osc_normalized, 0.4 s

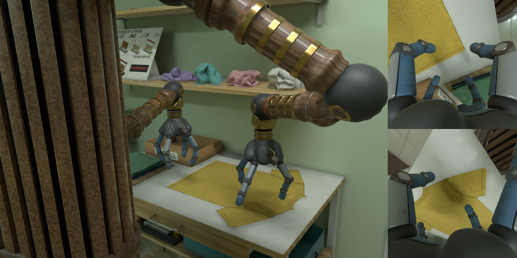R 372 -397 110, 0 -1 -100, 32 95 0, 114, tips 0 -68 179, 146 0 157, 0 66 179, -146 0 157. L 523 -15 120, 0 0 -100, -100 3 0, 114, tips 0 68 179, 66 0 179, 0 -66 179, -66 0 179. Base. Camera -640 -568 617, 89 36 -28, 37 -93 -4

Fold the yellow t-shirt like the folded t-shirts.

[-0.084, 0.157, -0.048, 0.004, 0.002, -0.087, -0.01, 0.000, 0.040, 0.000, 0.000, 0.000, 0.000, 0.000, -0.032, 0.000, 0.000, 0.000, 0.000, -0.029, -0.002, -0.047, -0.007, -0.004, -0.279, -0.02, 0.000, -0.038, 0.000, -0.035, 0.000, 0.000, 0.000, 0.035, 0.000, 0.035, 0.000, 0.000, 0.000, 0.000, 0.000]
